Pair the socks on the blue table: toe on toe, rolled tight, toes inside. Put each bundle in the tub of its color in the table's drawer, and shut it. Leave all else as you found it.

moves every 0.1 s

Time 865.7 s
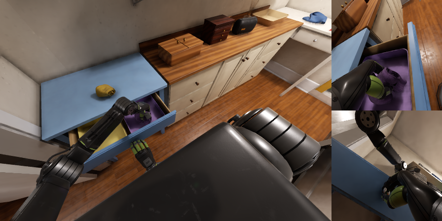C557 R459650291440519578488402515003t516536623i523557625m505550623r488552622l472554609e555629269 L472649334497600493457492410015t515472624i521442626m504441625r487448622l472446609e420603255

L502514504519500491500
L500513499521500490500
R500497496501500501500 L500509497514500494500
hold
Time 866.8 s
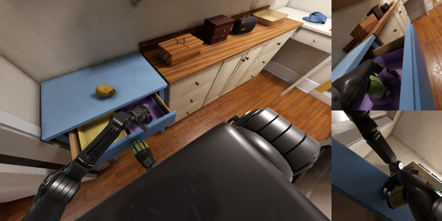C557 R459650291440518578489402514003t516536623i523557625m505550623r488552622l472554609e555629269 L473652335507598516457517411015t515472624i521442626m504441625r487448622l472446609e417610243

hold
hold
L499500496501500499500t499500500i500499500m500498500r500497500l499497501
L497499492t499508501i500488501m499488501r500490501l496485503
L496498491501500500500t500518500i500476500m500479500r500473501l499472502
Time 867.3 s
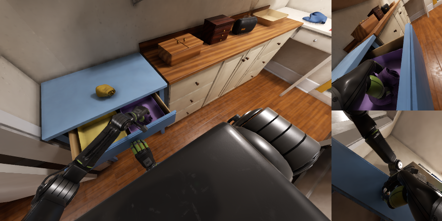C557 R459650291440518578489402514003t516536623i523557625m505550623r488552622l472554609e555629269 L472652334508598516458518411020t515473625i521439626m504438626r487444622l471442611e416611241

L497496492502500500500t500519500m500477500r500471500l501476500
L496496491502500499500i500483498m500484499l502483498
L497496491i500492499r500489498l502490497
L497496491501500499500m500497500
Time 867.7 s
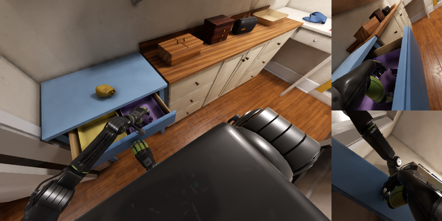C557 R459650291440518578489402514003t516536623i523557625m505550623r488552622l472554609e555629269 L470650330509598519458521412062t515492625i521415625m504415625r487415622l471415610e414611237

L497496491
L496496491501500500500
L496496492502500499500
L497496492
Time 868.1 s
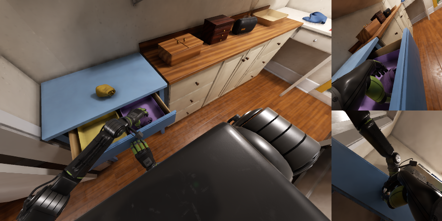C557 R459650291440518578489402514003t516536623i523557625m505550623r488552622l472554609e555629269 L469648327510597521458523412064t515493625i521414625m504414625r487413621l472411609e411611233

L497494492
L498488494499500501500
L499483497496500502500
L500480499495500503500
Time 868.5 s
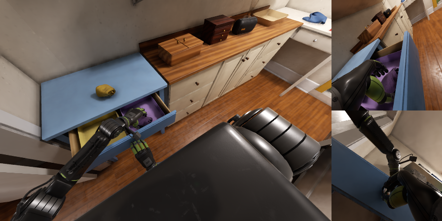C557 R459650291440518578489402514003t516536623i523557625m505550623r488552622l472554609e555629269 L468643324509598519458521412064t515493625i521414625m504414625r487413621l472411609e409610233

L501478500495500503500
L502473502494500502500e496484522
L504468506494500502500
L505463508494500503500
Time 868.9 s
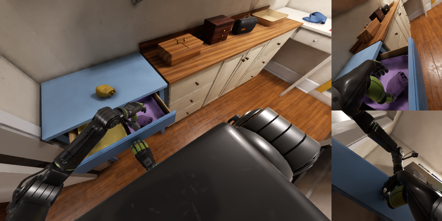C557 R459650291440518578489402514003t516536623i523557625m505550623r488552622l472554609e555629269 L468631325505599510457512410064t515493625i521414625m504414625r487413621l472411609e408604242

L506460510494500503500
L506458511494500503500
L505461510494500503500
L504476505
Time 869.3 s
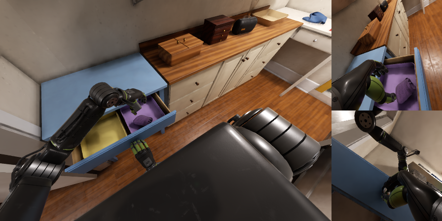C557 R459650291440518578489402514003t516536623i523557625m505550623r488552622l472554609e555629269 L470613330501600501457501410064t515493625i521414625m504414625r487413621l472411609e410593257

hold
hold
L500501499
L497500501t500506500i500494500m500494500r500494500l501497500
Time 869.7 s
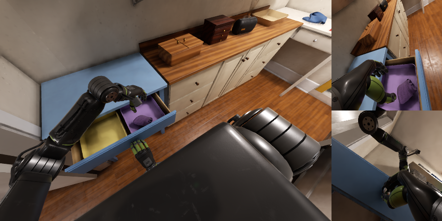C557 R459650291440518578489402514003t516536623i523557625m505550623r488552622l472554609e555629269 L470611330501600500457500410064t515493625i521414625m504414625r487413621l472411609e411592258

L482497509t500515500i500485500m500485500r500488500l500490496
L467495517r500489500
L460494521r500491500l500492497
L460493521500501500500l500495498
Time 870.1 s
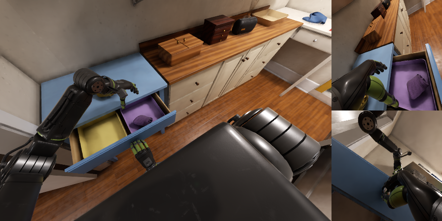C557 R459650291440518578489402514003t516536623i523556625m505550623r488552622l472554609e555629269 L456609338501600500457500410093t515507624i521399625m504399626r487399622l472400605e407588258

L459492521
L460492521
L460493521
L460493521
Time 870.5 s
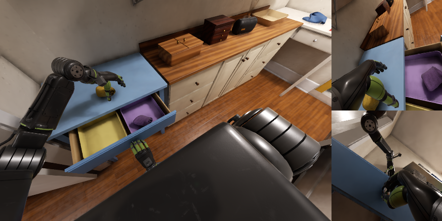C557 R459650291440518578489402514003t516536623i523556625m505550623r488552622l472554609e555629269 L438605348501600500456500410094t515508624i521399625m504399625r487398622l472399604e404582259

L460493521
L461492521
L461493521
L463493519
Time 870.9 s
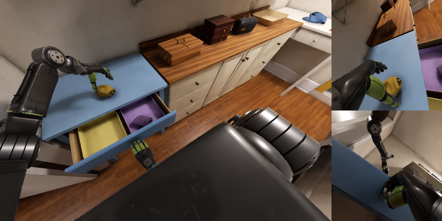C557 R459650291440518578489402514003t516536623i523556625m505550623r488552622l472554609e555629269 L420602358501600500456500410094t515508624i521399625m504399625r487398622l472399604e405574264

L478496511
hold
hold
hold
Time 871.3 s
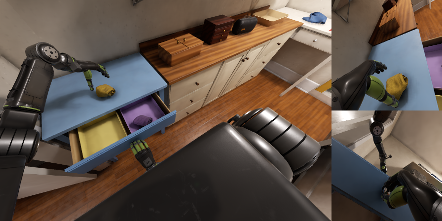C557 R459650291440518578489402514003t516536623i523556625m505550623r488552622l472554609e555629269 L416601360500600500456501410094t515508624i521399625m504399625r487398622l472399604e407570267

L499516498i500501500r500501500l500501501
L499532498t500495501i499503501m500501500
L499536498t500499500i500501500m500499500
L501531498t500496501i500503501m500501500
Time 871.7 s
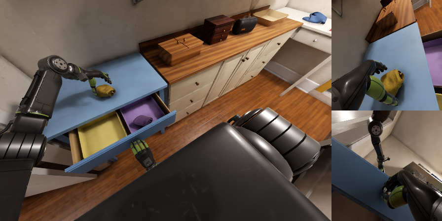C557 R459650291440518578489402514003t516536623i523556625m505550623r488552622l472554609e555629269 L416614360500600500456500410090t515505625i521401626m504399625r487399622l473401605e408575266

L501528498t500492502i500505501m500503500
L500525498t500501500i500499500m500501500
L500515499t500504499i500497499
hold
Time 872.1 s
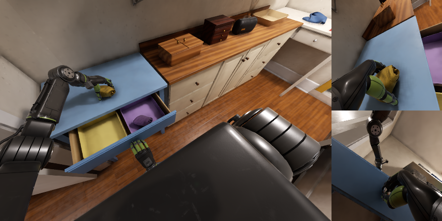C557 R459650291440518578489402514003t516536623i523556625m505550623r488552622l472554609e555629269 L416622360500600500456500410089t515505625i521401626m504400626r487399622l473401605e409580265

L501500499
hold
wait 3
Lt500497500i500505500m500504500r500505500l500504502
Lt500490500i500512500m500511500r500512500l500511504
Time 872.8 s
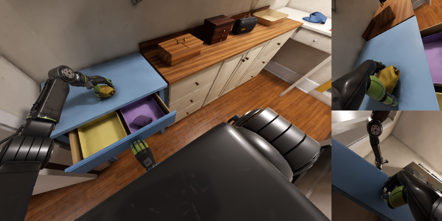C557 R459650291440518578489402514003t516536623i523556625m505550623r488552622l472554609e555629269 L416622360500600500456500410086t515504625i521404626m504402625r487402622l473403606e409580265

Lt500490500i500512500m500512500r500512500l500511504
Lt500491500i500511500m500512500r500512500l500510502
Lt500491500i500512500m500512500r500512500l500513500
Lt500491500i500512500m500512500r500512500l500511500
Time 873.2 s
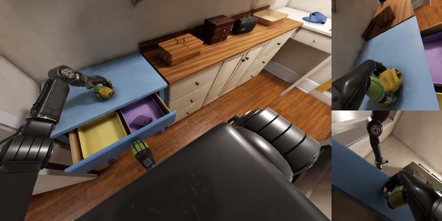C557 R459650291440518578489402514003t516536623i523556625m505550623r488552622l472554609e555629269 L416622360500600500456500410058t515492625i521420626m504418626r487419622l473421609e409580265

Lt500492500i500512500m500512500r500512500l500510500
Lt500492500m500511500r500511500l500505500
Lt500491500i500506500m500506500r500505500l500504500
Lt500490500i500504500m500504500r500503500l500503500
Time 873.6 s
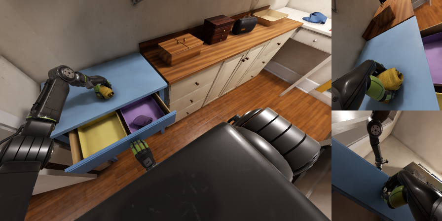C557 R459650291440518578489402514003t516536623i523556625m505550623r488552622l472554609e555629269 L416622360500600500456500410038t515482625i521429626m504430626r487430622l473428609e409580265

Lt500497499i500504499m500502499r500506500l500507500
Lt501489498i500509499m500507499r500509500l500509500
Lt501483495i499513497m500509498r500509500l500508500
Lt502482495
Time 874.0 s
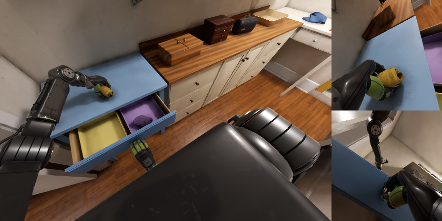C557 R459650291440518578489402514003t516536623i523556625m505550623r488552622l472554609e555629269 L416622360500600500456500410017t515470623i521439624m504437624r487439622l472437609e409580265

Lt501490497m500505499r500504500l500504500
Lt500498500i500503500m500502500r500503500
Lt500501501i500502500
Lt500502501i501502500r500502500l500502500
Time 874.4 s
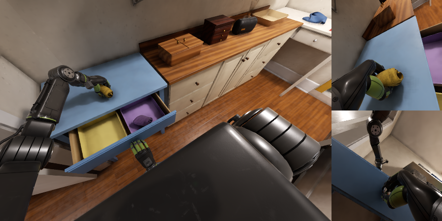C557 R459650291440518578489402514003t516536623i523556625m505550623r488552622l472554609e555629269 L416622360500600500456501410017t515471623i521440624m504439624r487443622l472441609e409580265

Lt500501501i500502500m500502500r500502500l500502500
Lt500501501i500501501r500502500
Lr500502500l500502500
Li500502500m500502500r500502500l500502500
Lr500503500l500502500
hold
L501493498i500502500m500502500l500501500
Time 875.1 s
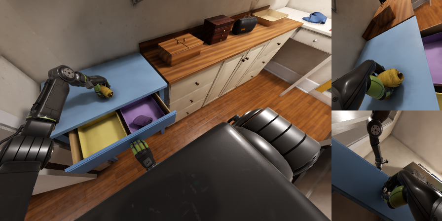C557 R459650291440518578489402514003t516536623i523556625m505550623r488552622l472554609e555629269 L416622360500600500456500410018t515474624i521440625m504441625r487447622l472444609e409580265

L501473497
L501460492499500500500l500501500e487484498
L501467481498500501500t500498500i500502499m500502500r500501500l500502500e481490489
L502483467497500502500
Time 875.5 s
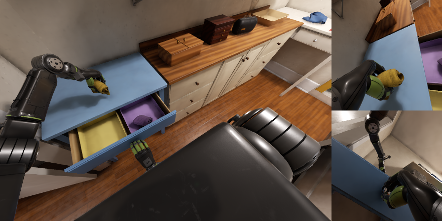C557 R459650291440518578489402514003t516536623i523556625m505550623r488552622l472554609e555629269 L416608354499600499456498410017t515474625i521441625m504442625r487447622l472446610e404575262

L503497456496500502500t500497500i500502500
L503504450495500502500
L504507447494500502500r500501500
L504507447494500502500t500496499i500503499m500502500r500502500l501501500
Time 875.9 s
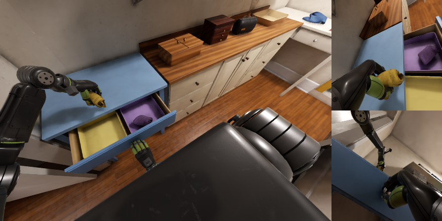C557 R459650291440518578489402514003t516536623i523556625m505550623r488552622l472554609e555629269 L417609332495600491457490410016t515474625i521441626m504443625r487448622l472447609e394581248

L504507447494500501500
L504507448494500501500
L503509449495500502500
L503516454495500502500
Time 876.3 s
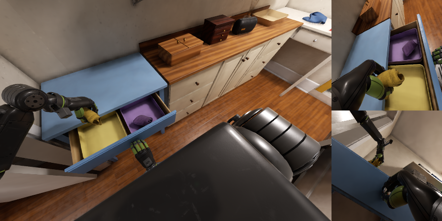C557 R459650291440518578489402514003t516536623i523556625m505550623r488552622l472554609e555629269 L418612312492599485457483411015t515473625i521442626m504444626r487449622l473448609e387585232

L503527465495500502500
L503539476496500501500
L503547484496500501500
L502549489
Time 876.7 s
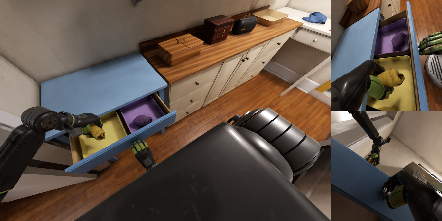C557 R459650291440518578489402514003t516536623i523556625m505550623r488552622l472554609e555629269 L419630300490597478458476412015t515473624i521442625m504444626r487450622l473448609e387590221

R501497497 L502546493500501500500
L503539497503501499500
L504529502507500497500
L505521506510500495500
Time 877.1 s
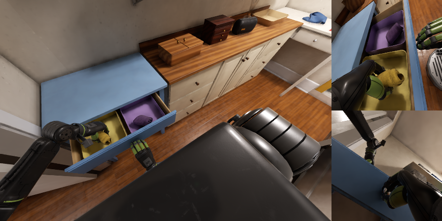C557 R459650291440518578488402514003t516536623i523556625m505550623r488552622l472554609e555629269 L420645300493599485457484411015t515473624i521442625m504444626r487450622l473448609e390596216

L505517508512500494500
L505515506516500493500
L502515501520500491500
L500512498519500491500
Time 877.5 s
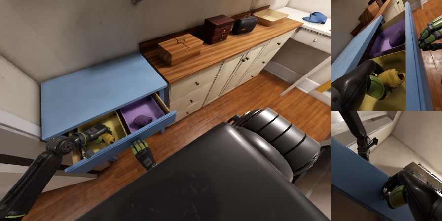C557 R459650291440518578488402514003t516536623i523556625m505550623r488552622l472554609e555629269 L422652303505599510457511411015t515473624i521442626m504444626r487449622l473448609e392600206

L499507498
Rt504530486i497484493m500497498 L500502499503500499500
L501501500e498497499
hold
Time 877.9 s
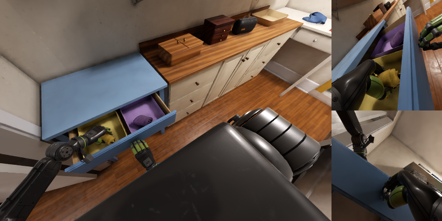C557 R459650291440518578488402514003t516536623i522557625m504550623r488552622l472554609e555629269 L422653303508598516457518411015t515472624i521442626m504444626r487449622l473448609e393600202

hold
hold
L499500496501500500500t500498500i500501500m500500499r500499500l499499500
L497498493501500499500t499506501i500491501m500490501r499487501l497488502
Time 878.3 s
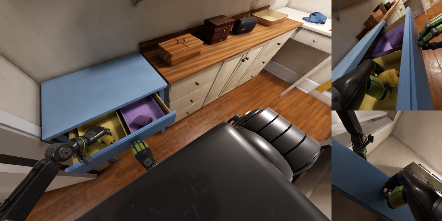C557 R459650291439518577488402514003t516536623i522557625m504550623r488552622l472554609e555629269 L421653302508598516457518412016t515473625i521441626m504443626r487449622l472447610e392600201

L497497491501500499500t499515501i500478501m500482501r499476501l498474502
L497497491502500499500t500519500i500479500m500473500r500467500l501468499
L497497492i500481499m500480499r501477499l502478498
L497496492501500500500m500488499r501487498l502488498
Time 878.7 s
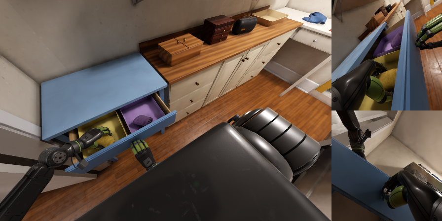C557 R459650291439518577488402514003t516536623i522557625m504550623r488552622l472554609e555629270 L419651298509598518457521412060t515491625i521417626m504416626r487416622l472414610e391597197

L498496492501500500500
L497496492501500499500
L497496492502500499500
L497495492
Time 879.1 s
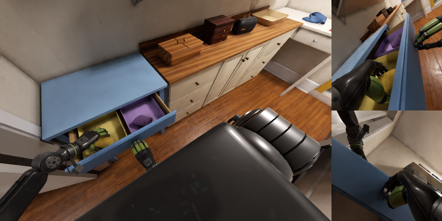C557 R459650291439518577488402514003t516536623i522557625m504550623r488552622l472554609e555629270 L418649295510597521458523412064t515493625i521414626m504414626r487413621l472411609e390595193

L497495491501500499500
L497495492
L498489495499500501500
L499483498496500502500
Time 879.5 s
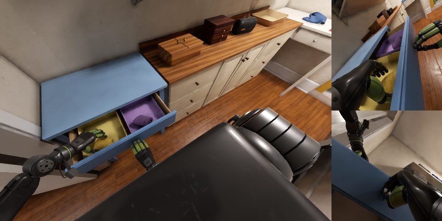C557 R459650291439518577488402514003t516536623i522557625m504550623r488552622l472554609e555629270 L416644292510598520457522412064t515493625i521414626m504414626r487413621l472411609e388591190

L500480499495500503500
L501478500494499503500
L502473503494500503500
L504468506494500503500
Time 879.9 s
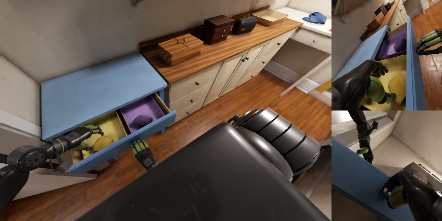C557 R459650291439518577488402514003t516536623i522557625m504550623r488552622l472554609e555629270 L417633293505599511457512411064t515493625i521414626m504414626r487413621l472411609e386588193

L506463509494500503500
L506459511494500503500
L506458511494500503500
L506461510495500502500
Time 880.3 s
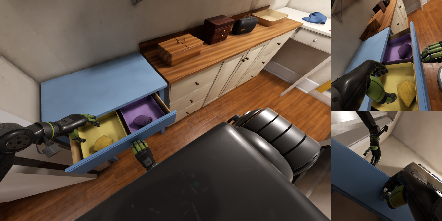C557 R459650291439518577488402514003t516536623i522557625m504550623r488552622l472554609e555629270 L419615297501600502457502410064t515493625i521414626m504414626r487413621l472411609e383585204

L505476506497500501500
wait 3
Rt503529486
hold
hold
L502501500
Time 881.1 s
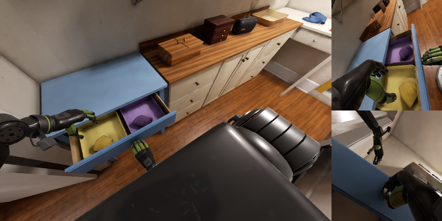C557 R459650291439518577488402514003t516536623i522557625m504550623r488552622l472554609e555629270 L419611298501600500457501410064t515493625i521414626m504414626r487413621l472411609e382584209

hold
L501500500
hold
hold
R496497506
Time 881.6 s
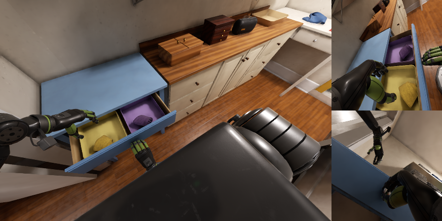C557 R459650291439518577488402514003t516536623i522557625m504550623r488552622l472554609e555629270 L419611298501600500457501410064t515493625i521414626m504414626r487413621l472411609e382584209

R491497514
R484497525
R480496532t503530485i498485493m500498499
R478496536
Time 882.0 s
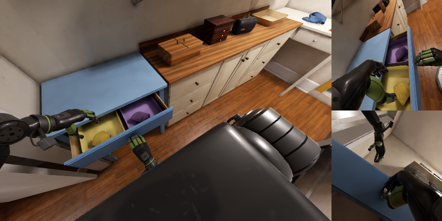C557 R454650300439518577489402514003t515535623i521556625m504549623r488552622l472554609e551629274 L419611298500600501457501410064t515493625i521414626m504414626r487413621l472411609e382584210

R477496537
R477495538
R478495538m501500500
R478494537500501502500
